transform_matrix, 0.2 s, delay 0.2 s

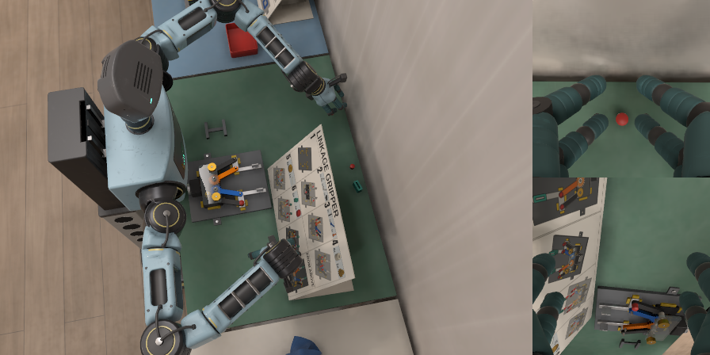R 322 -323 146, -4 26 -96, -99 -17 0, 103, tips 19 -60 131, 19 59 131, -19 60 131, -19 -60 131. L 621 150 70, 57 0 -82, 0 -100 0, 23, tips 19 19 131, 19 -20 131, -19 -19 131, -19 20 131. Base. Camera 275 -578 1371, 5 36 -93, 98 -18 -2
right matrix: 0.163 -0.986 -0.042 0.322 -0.951 -0.168 0.259 -0.323 -0.263 -0.002 -0.965 0.146; gripper: 0.103; thumb: 0.019 -0.060 0.131; index: 0.019 0.059 0.131; middle: -0.019 0.060 0.131; ring: -0.019 -0.060 0.131
left matrix: 0.820 0.003 0.573 0.621 0.001 -1.000 0.004 0.150 0.573 -0.003 -0.820 0.070; gripper: 0.023; thumb: 0.019 0.019 0.131; index: 0.019 -0.020 0.131; middle: -0.019 -0.019 0.131; ring: -0.019 0.020 0.131
base: 0.000 0.000 0.000

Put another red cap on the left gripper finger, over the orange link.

right matrix: 0.163 -0.986 -0.042 0.322 -0.951 -0.168 0.260 -0.323 -0.263 -0.002 -0.965 0.146; index: 0.019 0.060 0.131
left matrix: 0.820 0.003 0.573 0.621 0.001 -1.000 0.004 0.149 0.573 -0.003 -0.820 0.040; index: 0.019 -0.019 0.131
